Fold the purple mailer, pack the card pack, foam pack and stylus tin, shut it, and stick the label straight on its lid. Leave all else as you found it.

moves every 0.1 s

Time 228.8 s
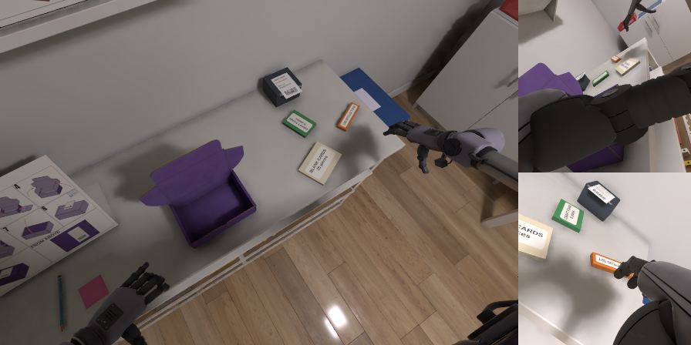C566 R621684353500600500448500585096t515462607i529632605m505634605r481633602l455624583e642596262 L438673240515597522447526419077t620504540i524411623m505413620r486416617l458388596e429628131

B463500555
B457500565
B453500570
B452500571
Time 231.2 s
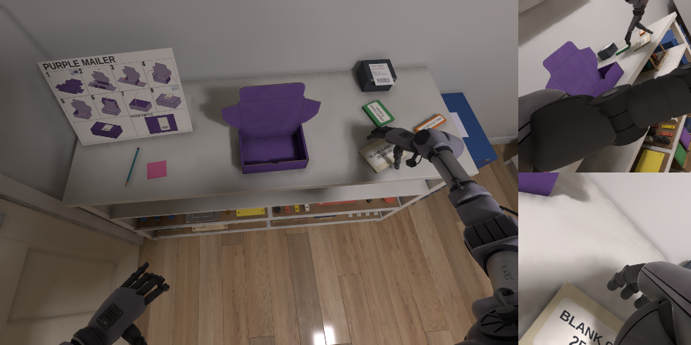C565 R614704364498600504450495586096t515475617i527619616m505620617r483618614l458613595e616625269 L435673243515597521445526420077t620503540i524411623m505413620r486416617l458388596e424628134

R500515500t500500499i500498501m500497502r500499501l500499500
R500510500i500498501m500498501
Rt500500499
Rl500501500
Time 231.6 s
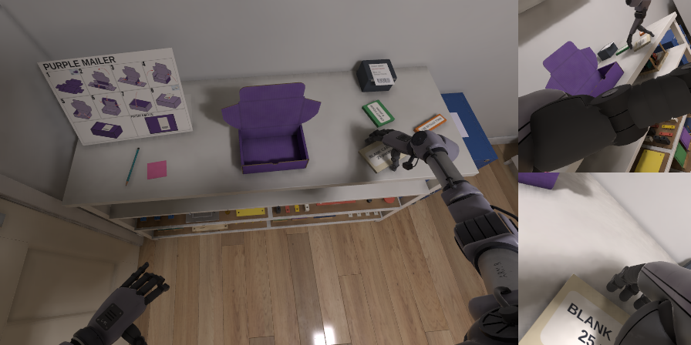C565 R614708364498600504450495586096t515477617i527617617m505618618r483618615l458612595e612626271 L435673243515597521445526420077t620504540i524411623m505413620r486416617l458388596e424627134

Rl500500501
Rl500500501
hold
R501499501t500498500
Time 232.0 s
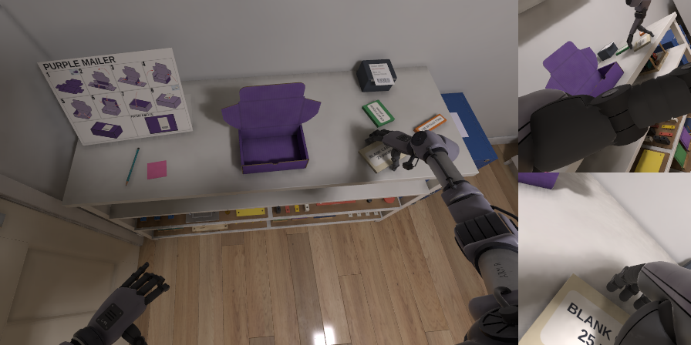C565 R614708364498600504450495586096t515478617i527617617m505618618r483618615l458611597e612626271 L435673243515597521445526420077t620503540i524411623m505413620r486416617l458388596e424627134

Rl500502499
hold
R501500500
hold
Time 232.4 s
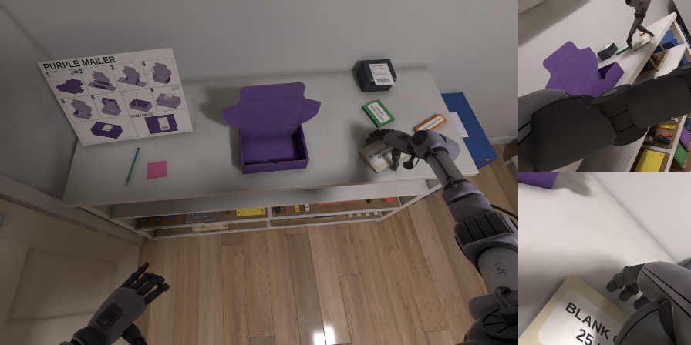C565 R614708365498600504450495586096t515476617i527617617m505618618r483618615l458613595e612626271 L435673243515597521445526420077t620503540i524411623m505413620r486416617l458388596e424627134

hold
Rt500502500i500498502m500497502r500495503l501497503
Rt500506502i499494504m500493504r501492505l501493505
Rt500509504i499491506m500490506r501490506l502491507
Rt500510505i499490506m500489505r501489504l502491506
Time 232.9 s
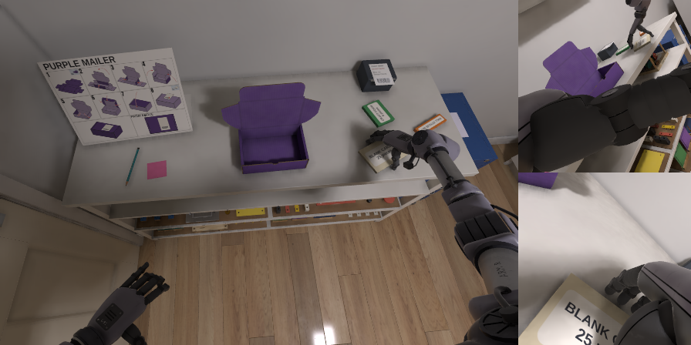C565 R614708365498600504450495586096t515481619i527612621m505612622r483610620l459606600e612626271 L435673243515597521445526420077t620504540i524411623m505413620r486416617l458388596e424627134

Ri499489504m500489503r501489502l502492505
Rt500502501i499488502m500489501r501489500l502492504
Rt500488494i500499500m500490500r500502500l502493504
Rt500506502i501500500m500501500r500499500l501498501
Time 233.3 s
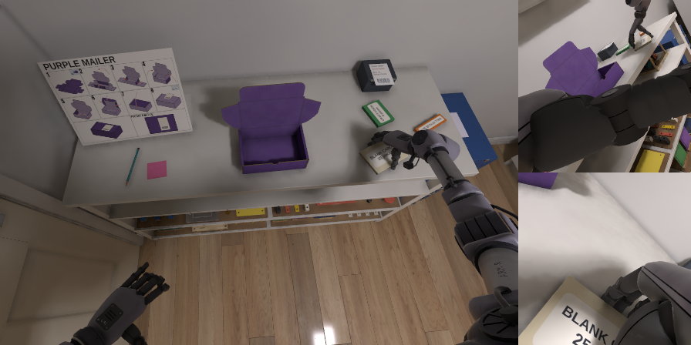C565 R614708365498600504450495586096t515480620i525600625m505599625r484600622l462596606e612626271 L435673243515597521445526420077t620503540i524411623m505413620r486416617l458388596e424627134

Rt500517505i500499501r500498500
Rt500522507i500493502m500500501r500498500
Rt500515504i499492502m500493501r500497501
Rr500496501
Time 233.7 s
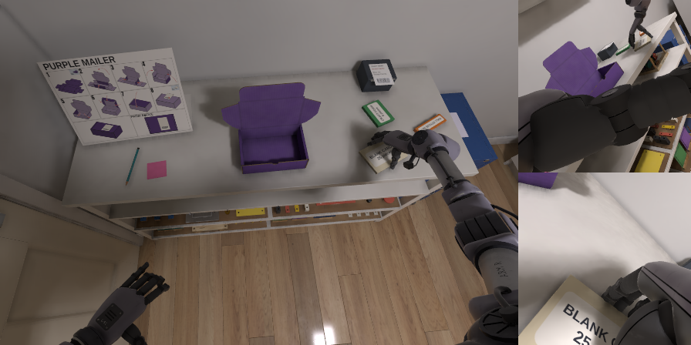C565 R614707365498600504450495586096t515485622i526602625m505601626r484601622l462595607e612626271 L435673243515597521445526420077t620504540i524411623m505413620r486416617l458388596e424627134

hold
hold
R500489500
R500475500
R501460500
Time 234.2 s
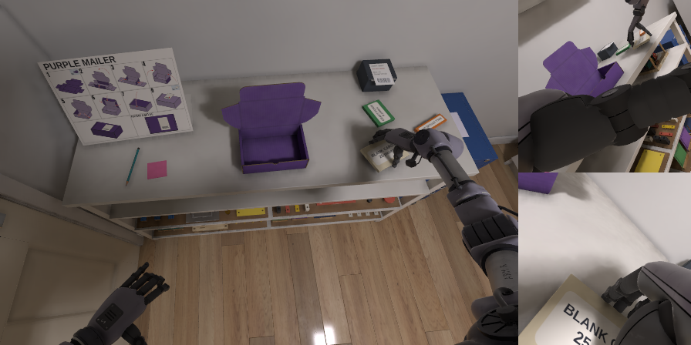C565 R614702365498600504450495586096t515485622i526602626m505601626r484600622l462595607e616624269 L435673243515597521445526420077t620504540i524411623m505413620r486416617l458388596e424627135

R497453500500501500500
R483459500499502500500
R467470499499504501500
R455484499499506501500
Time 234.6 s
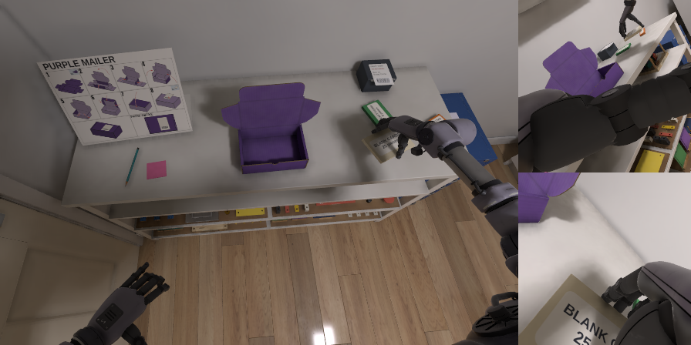C565 R610686364499600504452496588096t515485622i526602626m505601626r484600622l462595607e626617264 L435673243515597521445526420077t620503540i524411623m505413620r486416617l458388596e424627134

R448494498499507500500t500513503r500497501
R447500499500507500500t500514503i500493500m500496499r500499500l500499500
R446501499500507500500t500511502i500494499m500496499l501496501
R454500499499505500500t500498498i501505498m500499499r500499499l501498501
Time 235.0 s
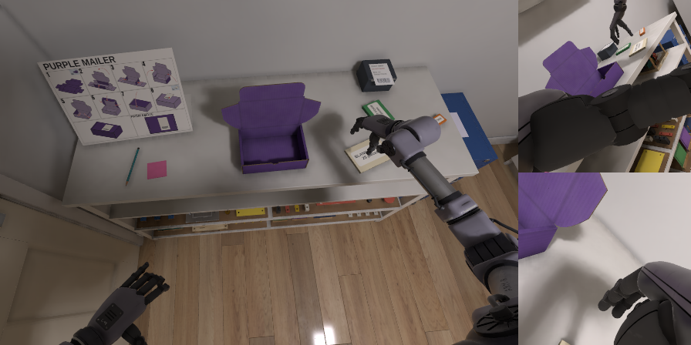C565 R584684364499600503463497593072t515505627i524590627m505593625r485598622l463591608e614631261 L435673243515597521445526420077t620504540i524411623m505413620r486416617l458388596e424628135

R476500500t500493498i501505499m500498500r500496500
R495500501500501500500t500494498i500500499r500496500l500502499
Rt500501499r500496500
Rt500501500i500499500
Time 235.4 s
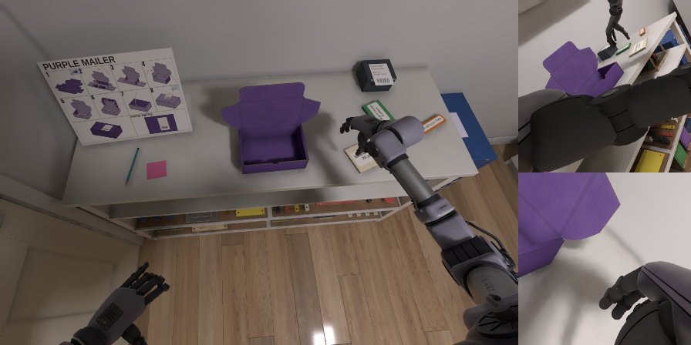C565 R578684364499600503465497594077t515500625i525592625m505592625r485593622l463591608e608635261 L435673243515597521445526420077t620503540i524411623m505413620r486416617l458388596e424628134

Rt500506500i500499500m500498500
R506502500t500502501i500501500m500501500r500502500l499502499
R515505500500498500500t500490498i501510497m500512498r499511498l498510496
R523508500501497500500t500478495i502521494m500518497r498517497l497515492
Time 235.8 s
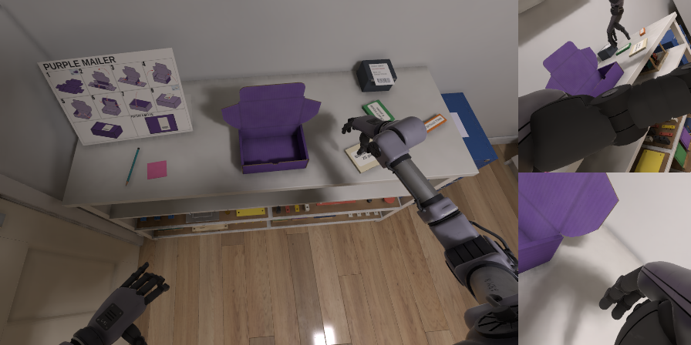C565 R581685364499600502464497593079t515501625i525595625m505594625r485596621l462595607e611633261 L435673243515597521445526420077t620504540i524411623m505413620r486416617l458388596e424627134

R528509500501497500500t500476493i502522493m500521495r498520494l497515491
R529510500501497501500t500483494m500516495r499514495l498509494
R530510500501497501500r499508496l498507495
R527511500500497500500m500504498
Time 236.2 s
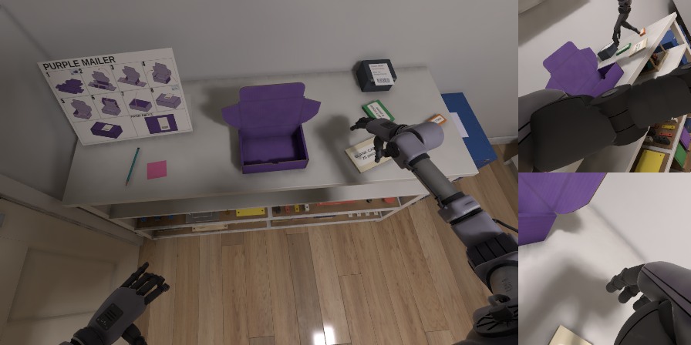C565 R592688364498600504460496592096t515477618i527616618m505616620r483615616l459607600e618628261 L435673243515597521445526420077t620503540i524411623m505413620r486416617l458388596e424627134

R523515500500497500500l499503497
R515519501l499503497
R507521500
R501521500l499502498
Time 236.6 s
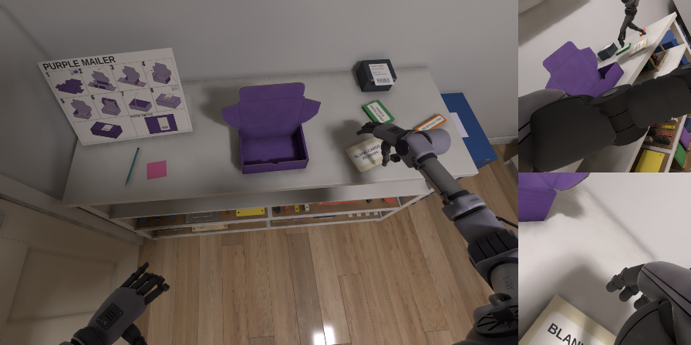C565 R601697364497600504457495590096t515476617i527617618m505618618r483617615l459609599e617628263 L435673243515597521445526420077t620504540i524411623m505413620r486416617l458388596e424627134

R500518500
R500515500
R500513500
R500513500
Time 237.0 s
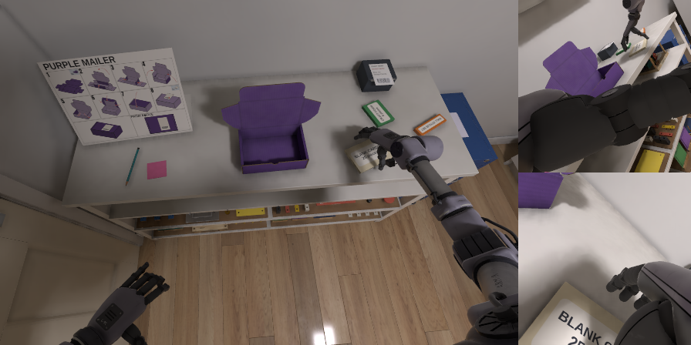C565 R601704364498600504457496590096t515476617i527617618m505618618r483617615l459608599e612631264 L435673243515597521445526420077t620504540i524411623m505413620r486416617l458388596e424628134

R500512500l499502498
R500509500
hold
hold
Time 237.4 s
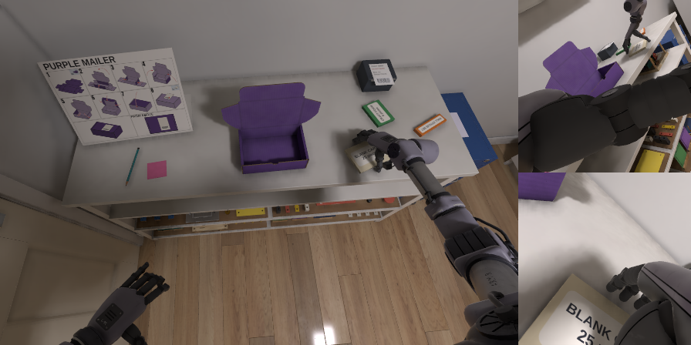C565 R601708364498600504457495590096t515476617i527617618m505618618r483617615l459607600e609632265 L435673243515597521445526420077t620503540i524411623m505413620r486416617l458388596e424628134

hold
Rt500503500i499495503m500496502r500498502l502493505
Rt500506502i499491505m500493504r501494504l502490506
Rt500509505i499489506m500490506r501491506l502489506
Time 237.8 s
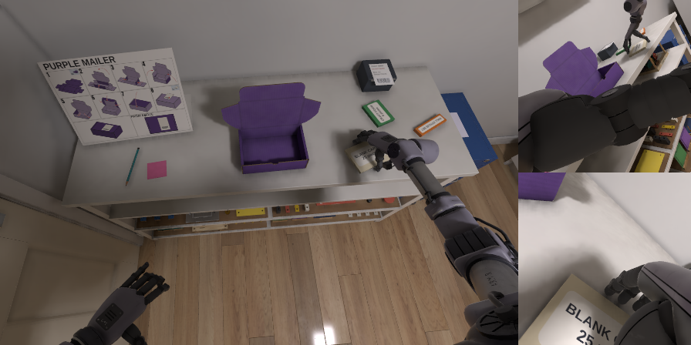C565 R601708364498600504457495590096t515479618i527612621m505614620r483615617l461600604e609632265 L435673243515597521445526420077t620504540i524411623m505413620r486416617l458388596e424627134

Rt500510506i499489505m500490505r501490505l502492504
Rt500511505i499489503m500489503r501489503l501496502
Rt500512503i500495501m500489501r501489501l501496501
Rt500503501i500498501m500499500l500501500
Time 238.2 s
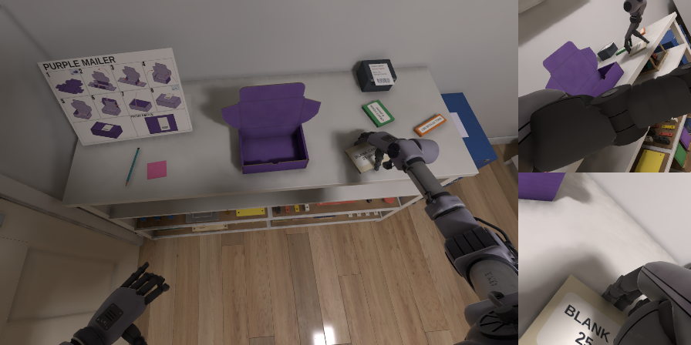C565 R601708364498600504457496590096t515485622i526603625m505602625r484602621l463591608e609632265 L435673243515597521445526420077t620503540i524411623m505413620r486416617l458388596e424627134

Rt500511503i500495501m500500501r500499501l499504498
Rt500520505i499490503m500498501r500497501
Rt500526506i499487503m500494501
Rr500498501
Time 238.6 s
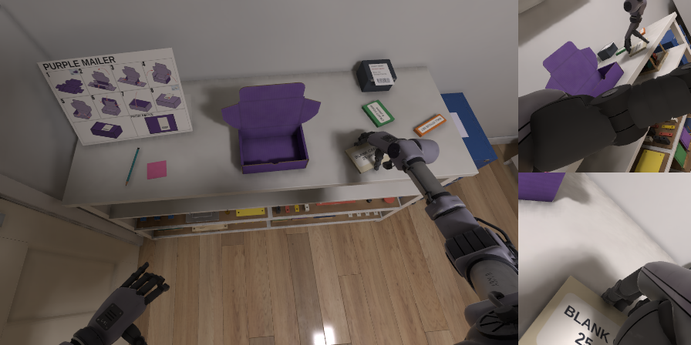C565 R601707364498600504458495590096t514486622i526602625m505602626r484602621l462596606e610632265 L435673243515597521445526420077t620504540i524411623m505413620r486416617l458388596e424627134

Rt501525505r500497501
Rt501524505i499490502m500496500
Rr500499500
hold
Rt501512503i500495501m500498500
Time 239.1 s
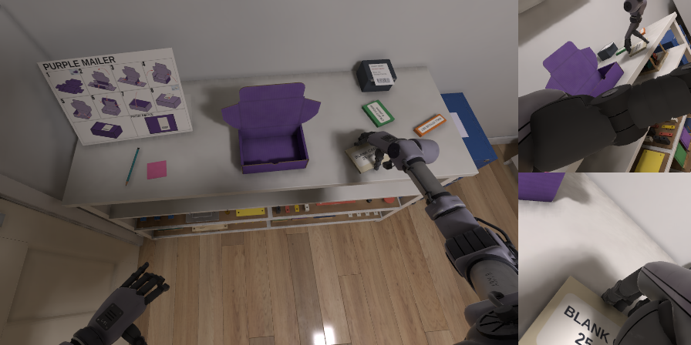C565 R601707364497600504458495590096t514486622i526602625m505602626r484603622l462596606e610632265 L435673243515597521445526420077t620504540i524411623m505413620r486416617l458388596e424627134

Rt500499500i500501500m500500501r500499500
Rm500501500r500501500
Ri500501500m500501500l500501499
Rt500501500i500501500m500501500r500501500l500502499
Rt500500499i500501500m500501500r500501500l499503499
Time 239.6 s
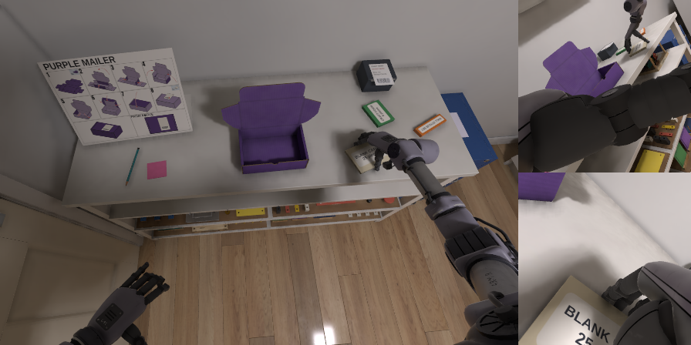C565 R601708364498600504457495590096t514483621i526604625m505604626r484604622l462596606e610632265 L435673243515597521445526420077t620503540i524411623m505413620r486416617l458388596e424627134

Rt500498499i500502500m500502500r500502500l500502499
Rt500495498i500498500m500502499r500503500l499505498
Rt501496499i500495502m500501499r500504499l499503498
Rt500505502i499491503m500496500r500495500l500501500
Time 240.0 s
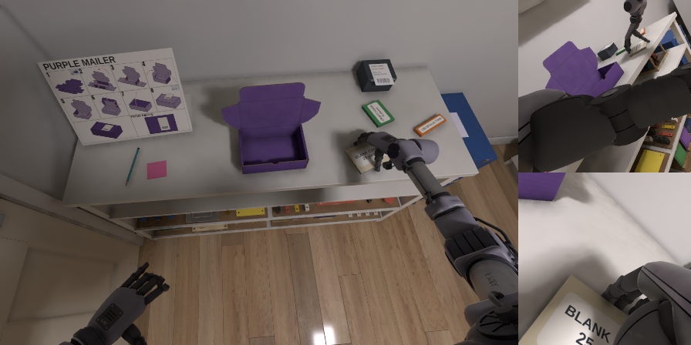C565 R601708364498600504457496590096t514479619i526603625m505606625r484607621l460602603e609632265 L435673243515597521445526420077t620504540i524411623m505413620r486416617l458388596e424627134

Rt500510504i499489503m500494501r501493500l501496503
Rt500505502i501507497m500504499r500502500l500502499
Rt501505502r499506499
Rt501505501i501510496
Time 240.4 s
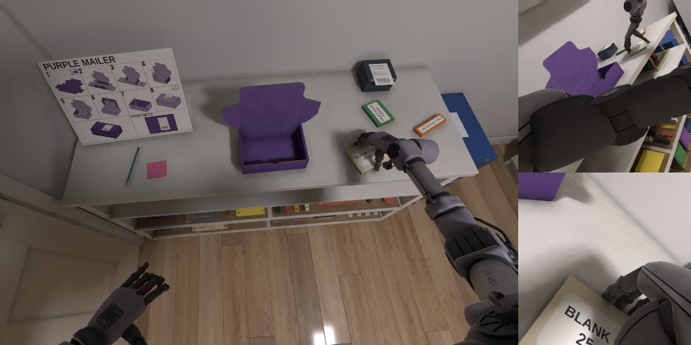C565 R601708364498600504457496590096t515484622i526606624m505607625r484607621l460603603e610632265 L435673243515597521445526420077t620503540i524411623m505413620r486416617l458388596e424627134

Ri500504499
Rt500503500i500500501r500501500
R500501500
hold
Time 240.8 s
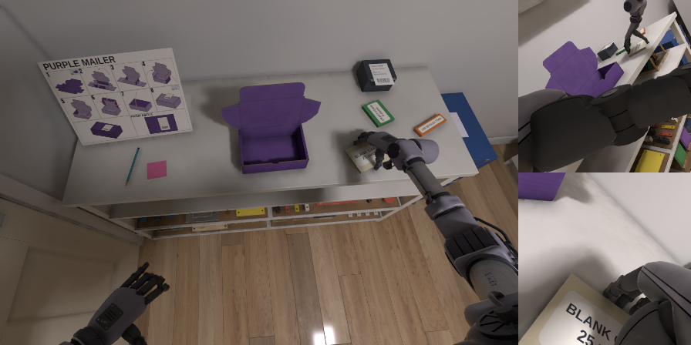C565 R601708364498600504457496590096t515487622i526609623m505608624r484609621l460604602e609632265 L435673243515597521445526420077t620504540i524411623m505413620r486416617l458388596e424627134

R499501500500500499500t500501501i500499500
hold
R500502500t500500501
R501501500499500500500
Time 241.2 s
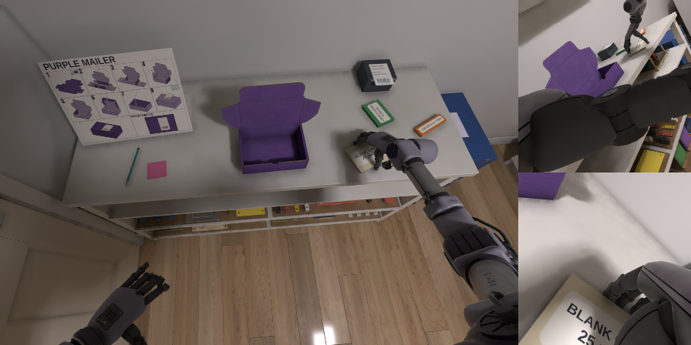C565 R601708364499600504457496590096t515486622i526608623m505608624r484609621l460604602e609633265 L435673243515597521445526420077t620504540i524411623m505413620r486416617l458388596e424627134

hold
hold
Ri500499501m500498501r500498501l500498501
Ri500496502m500495501r501494501l501496502
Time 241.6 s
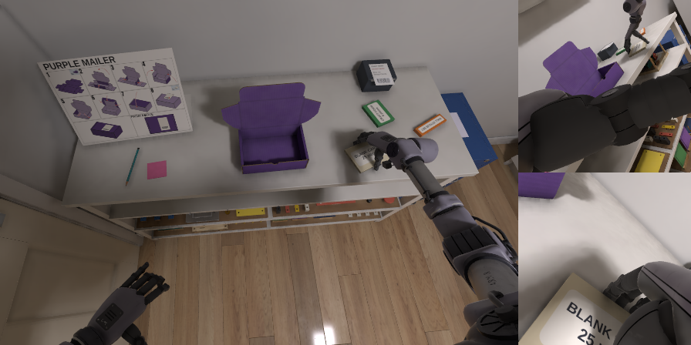C565 R601708364499600502458497590096t515486622i526608623m505608625r484608621l460602603e609633265 L435673243515597521445526420077t620503540i524411623m505413620r486416617l458388596e424627134

Ri499492502m500491501r501491501l501494503
Ri500499500m500489500r500497500l501494503
R500502499m500488500r500503500
Rt500507502i500496501m500500501r500499500
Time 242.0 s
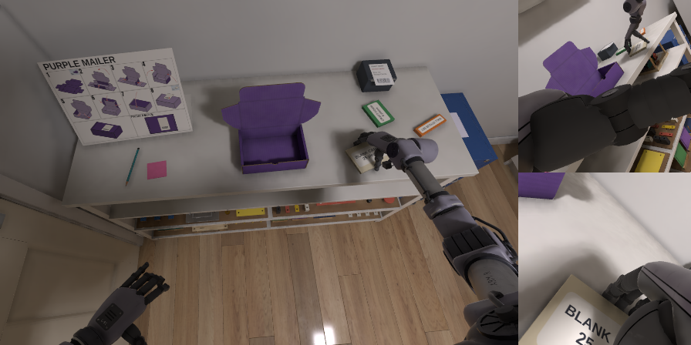C565 R601708364499600503457497590096t515484621i526606624m505602625r484604621l462596606e609633265 L435673243515597521445526420077t620504540i524411623m505413620r486416617l458388596e424627134

Rt500515504i499490503m500499501r500498501l500499501
Rt500522505i499488503m500497501r500497501
Rt500521505i499489503m500494501r500497501
Rt500523505i499486502m500491501l500499501
Rr500498500l501497501
